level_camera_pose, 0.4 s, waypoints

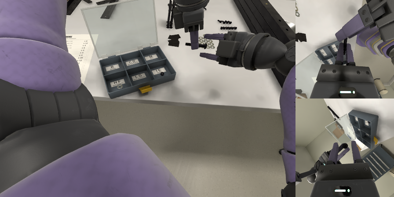R 153 238 309, -53 43 73, -11 82 -56, 34. L 120 233 317, 30 95 -5, -15 0 -99, 7. Camera 404, 0 85 53, 100 0 0
R538560327447543573489582444034 L530558329530595495485500401007

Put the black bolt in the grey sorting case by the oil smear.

R542555322 L505562334530595502505501400000
